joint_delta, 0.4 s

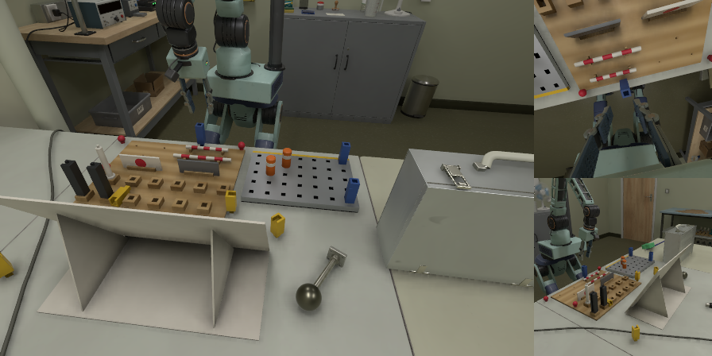R joints -6 13 -6 126 -1 58 -9, 317 -8 160, -29 -5 -96, 18 -98 -1, 47. Torso joints 279. Base. Camera 1054 395 533, -76 -18 -63, -26 97 3

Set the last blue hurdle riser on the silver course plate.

R507526495507491468494500
